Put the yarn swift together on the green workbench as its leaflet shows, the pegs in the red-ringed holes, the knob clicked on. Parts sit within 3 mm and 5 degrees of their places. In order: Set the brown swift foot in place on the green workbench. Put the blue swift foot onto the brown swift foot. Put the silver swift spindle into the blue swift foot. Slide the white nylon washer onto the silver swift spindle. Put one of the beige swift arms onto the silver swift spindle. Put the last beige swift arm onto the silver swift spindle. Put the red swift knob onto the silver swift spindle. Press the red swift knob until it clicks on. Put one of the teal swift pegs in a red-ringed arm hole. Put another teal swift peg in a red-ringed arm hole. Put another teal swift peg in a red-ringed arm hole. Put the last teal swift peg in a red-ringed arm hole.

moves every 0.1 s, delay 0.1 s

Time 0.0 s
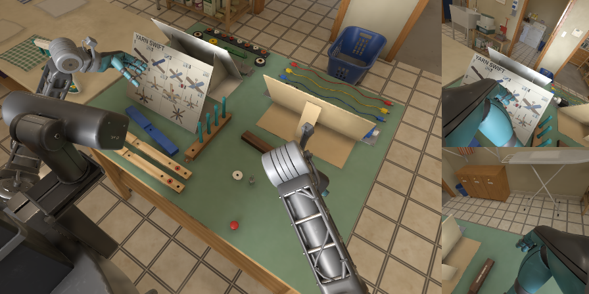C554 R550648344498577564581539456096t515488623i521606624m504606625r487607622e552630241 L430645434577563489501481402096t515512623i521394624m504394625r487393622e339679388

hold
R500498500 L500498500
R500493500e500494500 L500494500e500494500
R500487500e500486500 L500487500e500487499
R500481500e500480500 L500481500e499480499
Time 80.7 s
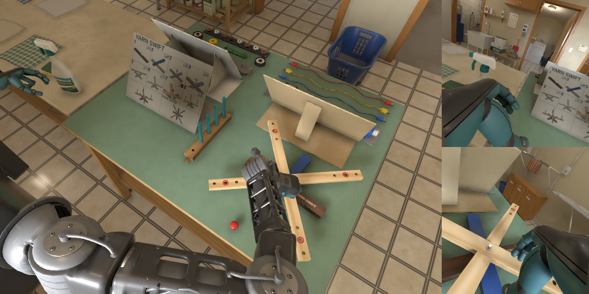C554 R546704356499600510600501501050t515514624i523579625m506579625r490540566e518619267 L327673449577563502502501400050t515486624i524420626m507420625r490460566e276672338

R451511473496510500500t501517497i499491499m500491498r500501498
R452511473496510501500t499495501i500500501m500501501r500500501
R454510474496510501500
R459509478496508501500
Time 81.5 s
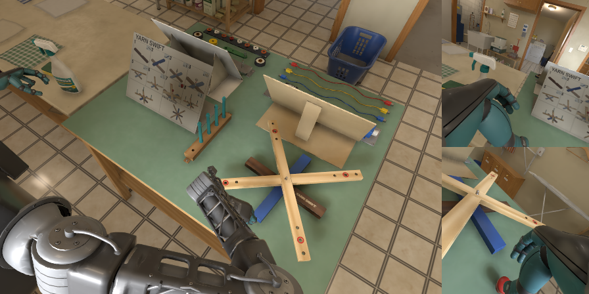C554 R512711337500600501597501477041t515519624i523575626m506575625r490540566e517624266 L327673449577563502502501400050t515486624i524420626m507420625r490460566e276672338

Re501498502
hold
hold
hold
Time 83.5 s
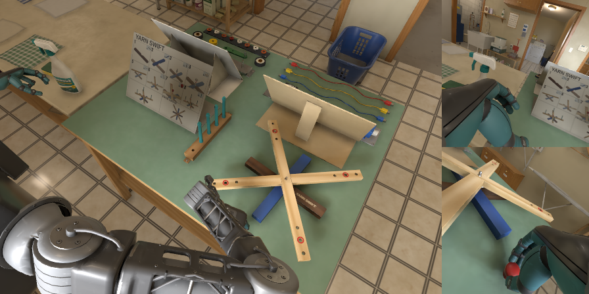C554 R508723335499600500597500476021t515527624i524563626m506564625r490540564e517628271 L327673449577563502502501400050t515486624i524420626m507420625r490460566e276672338

R502485502500499500500r500500497
R508482506500492500500i498490497
R515483511500484500500t502517495m499493497r500500497
R520486516500478500500r500500497
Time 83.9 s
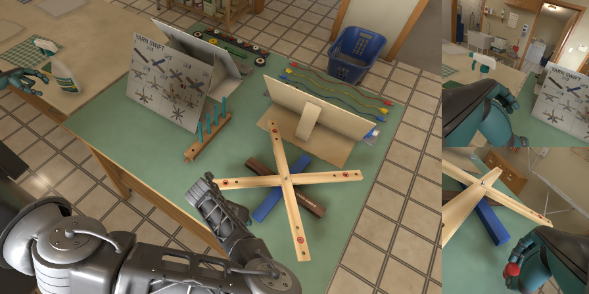C554 R510717337499600500599501484021t515527624i524563625m507564625r490540561e517625268 L327673449577563502502501400050t515486624i524420626m507420625r490460566e276672338

R524489519500474500500t502518495
R526489520500473500500t502519495i498489497m500492497r500501497
R525489519500472500500t503521493i498488496m500491496
R525490519501472500500
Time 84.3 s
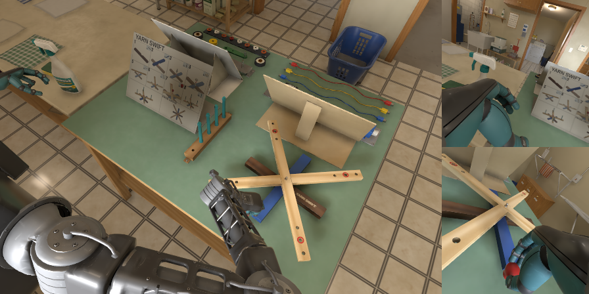C554 R521712345499600499598501522021t515528624i524563626m506564625r490541558e516621262 L327673449577563502502501400050t515486624i524420626m507420625r490460566e276672338

R525490519501472500500r500501499
R526490520501473500500r500502499
R526490520501473500500
R526490519501473500500
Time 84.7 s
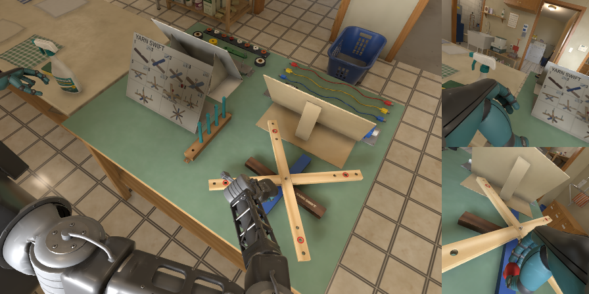C554 R530709352499600499583501555021t515528624i524563626m506564625r490542556e516618258 L327673449577563502502501400050t515486624i524420626m507420625r490460566e276672338

R525490519500473500500
R524490519500474500500
R523491518501475500500e504496512
R523491516501477500500
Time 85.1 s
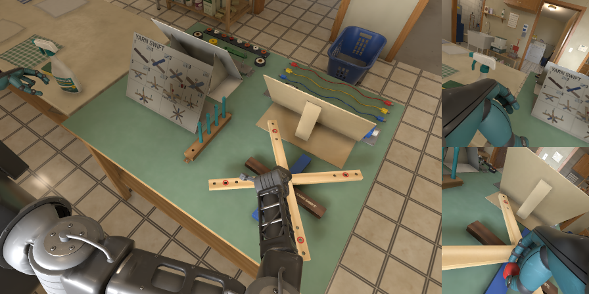C554 R541704361499600499555502584021t515528624i524563626m506564625r490543556e516617259 L327673449577563502502501400050t515486624i524420626m507420625r490460566e276672338

R522491516500478499500
R520493514500479499500
R518493513501481500500
R514495510500485500500
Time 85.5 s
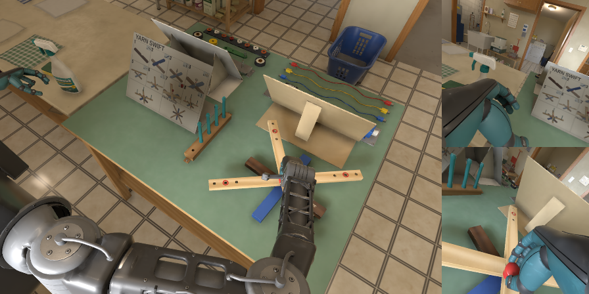C554 R550701368500600499524501597020t515528624i524563626m506564625r490543556e518616267 L327673449577563502502501400050t515486624i524420626m507420625r490460566e276672338

R508497507500490500500
R504499504500494500500
R502500502
Rt502521494
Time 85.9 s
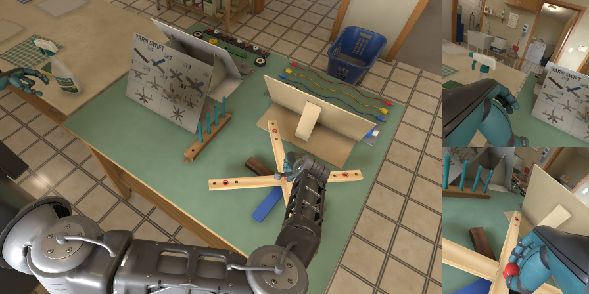C554 R554699371499600500508500600020t515528624i524563626m506564625r490543556e519618272 L327673449577563502502501400050t515486624i524420626m507420625r490460566e276671338

hold
hold
hold
R500501501
R500504504500500502500
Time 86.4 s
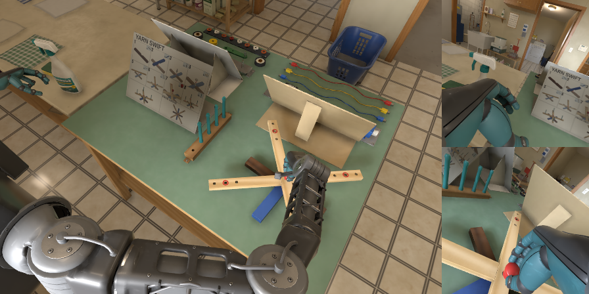C554 R554699371499600500508500600021t515528624i524563625m506564625r490543556e519618272 L327673449577563502502501400050t515486624i524420626m507420625r490460566e276671338

R500505505
R501506505500500502500
R502506503
R502506503
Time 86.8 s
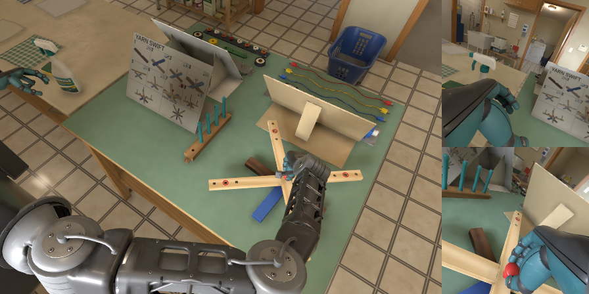C554 R554701373497600500507501600021t515528624i524563625m506564625r490543556e519620275 L327673449577563502502501400050t515486624i524420626m507420625r490460566e276671338

R502505503
hold
R500501500
R500501500
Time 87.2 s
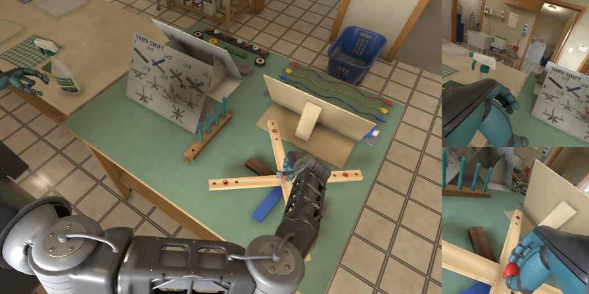C554 R555703374496600500507501600021t515528624i524563625m506564625r490543556e519621277 L327673449577563502502501400050t515486624i524420626m507420625r490460566e276671338

R500502500
R500502500
R499502500
R499502500
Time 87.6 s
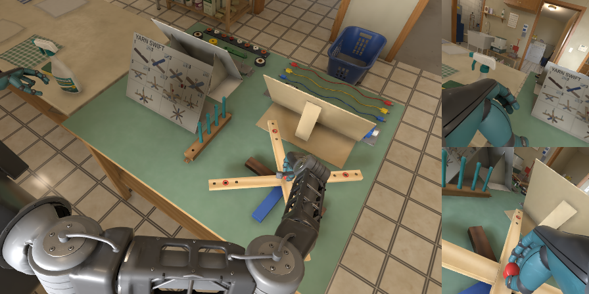C554 R555704374496600500507501600021t515528624i524563625m506564625r490543556e519621277 L327673449577563502502501400050t515486624i524420626m507420625r490460566e276671338

R500501500
hold
hold
R500501500499500500500
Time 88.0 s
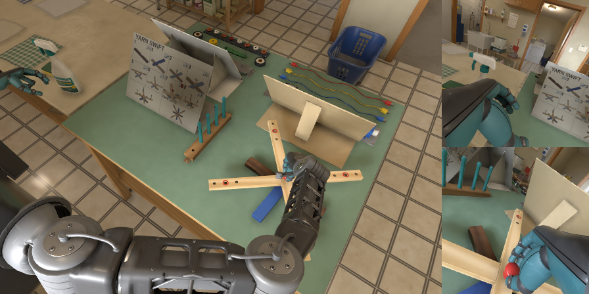C554 R555704374496600500507501600021t515528624i524563625m506564625r490543556e519621277 L327673449577563502502501400050t515486624i524420626m507420625r490460566e276671338

R499502500t501516496i499491497m500494498
R500502501499500500500t500505499i500497499m500498499
R500501500t500499500i500501500m500501500
Rt501497500i500504500m500503500
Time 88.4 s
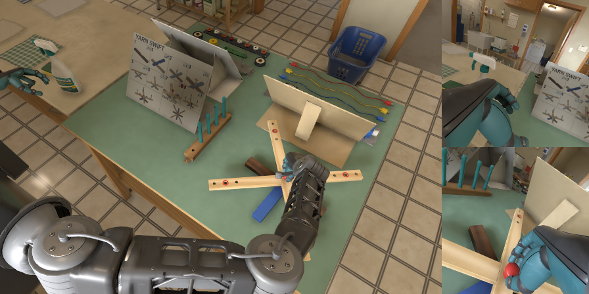C554 R555705374496600498507502600021t514527624i524563625m506564625r490543556e519621278 L327673449577563502502501400050t515486624i524420626m507420625r490460566e276671338

Rt501495500i499505500m500505500
Rt501495500i499508500m500507500r500498504
Rt500497500i500506500m500505500r500499505
Rt500499500i500503500r500499506
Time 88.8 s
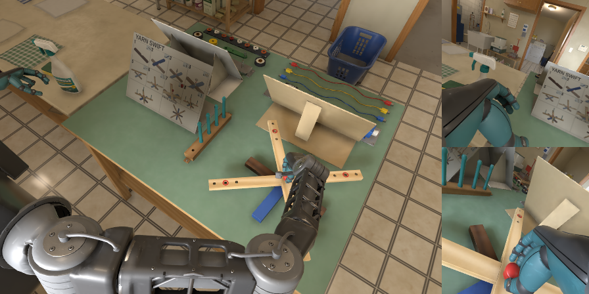C554 R555705374496600498507502600031t515522624i523568625m506569625r490543556e519621278 L327673449577563502502501400050t515486624i524420626m507420625r490460566e276671338

Rt500507500i500493500m500494501r500499507
R500498500i500489500m500489501
R500496500i500494500m500490500
R500494500t500505500i500495500
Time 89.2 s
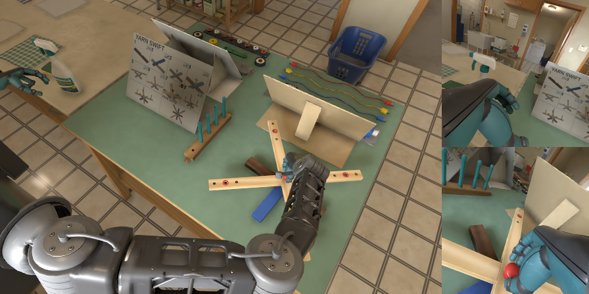C554 R555705374496600498507502600025t515526625i523566626m506567626r490541565e519621278 L327673449577563502502501400050t515486624i524420626m507420625r490460566e276671338

R500493500t501509498i500497499m500497498
Rt501510497i500496498m500498498r500500497
Rt500508498i500496499m500496499
R500502500t500505499i500496499r500500497
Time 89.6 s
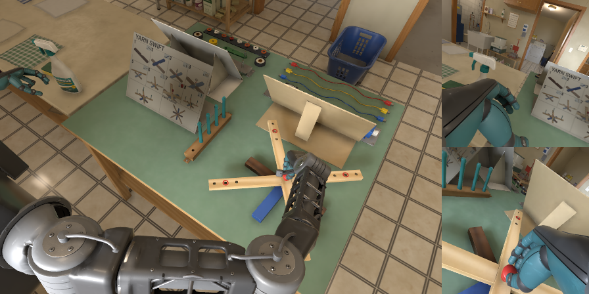C554 R555702374496600498507502600012t516533623i524560625m506561624r490541565e519620277 L327673449577563502502501400050t515486624i524420626m507420625r490460566e276671338

R500504500t499497502i500501501m500500501r500500503
R500508500t500501500i499500500m500499500r500500502
R499513499r500500501
R498516499t499497502i500502501m500502501r500500501
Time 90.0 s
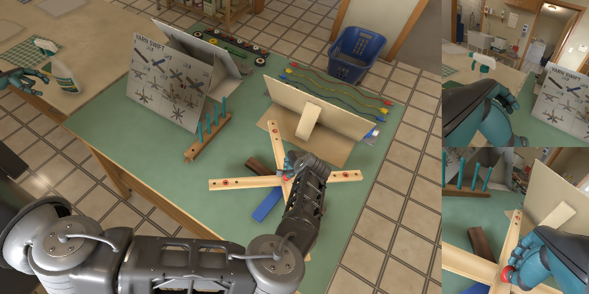C554 R555703375496600499508502600007t516536623i524559625m506559625r490540564e519621278 L327673449577563502502501400050t515486624i524420626m507420625r490460566e276671338

R497518498t499497502i501502501
R496519497t498497502
R495520496t497498501
R494519495t496499501
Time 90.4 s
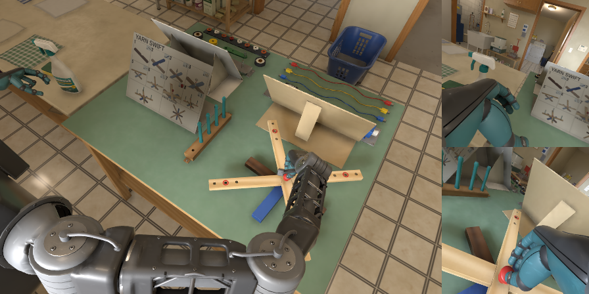C554 R556703375496600499508501600013t518533624i524561625m506561625r490540566e519621278 L328673449577563502502501400050t515486624i524420626m507420625r490460566e276671338

R494518495
Rt495499501
hold
R498502499500500500500 L498500500
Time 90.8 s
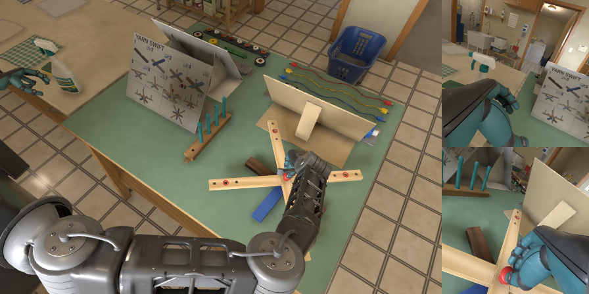C554 R556703375496600498508502600013t516533625i524561625m506561626r490540566e519621278 L328673449577563502502501400050t515486624i524420626m507420625r490460566e276672338

R498502499t496499500
Rt497498500
hold
hold
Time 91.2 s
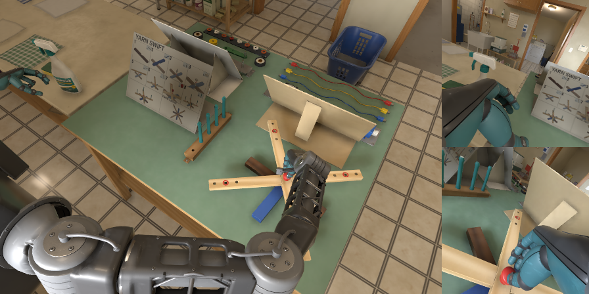C554 R555703376496600498508503600013t513532625i524561625m506561626r490540566e519621279 L327673449577563502502501400050t515486624i524420626m507420625r490460566e276672338

R499501497t499499500
R499500494t500499500
hold
R499501499500499501500t502501500
